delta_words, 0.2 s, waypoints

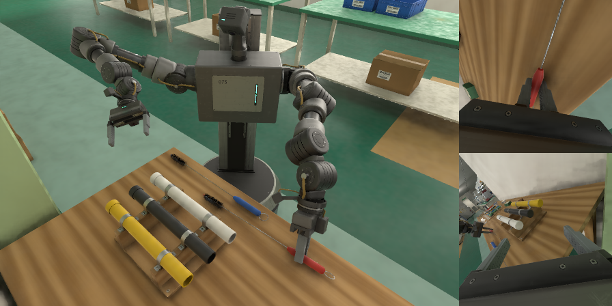R -319 553 737, 20 29 -94, -95 29 -11, 110. L 183 666 391, -14 85 -51, 54 50 68, 16. Camera 689, 0 64 77, 100 0 0

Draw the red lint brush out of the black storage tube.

R right 0 L right 1 up 1 open 10
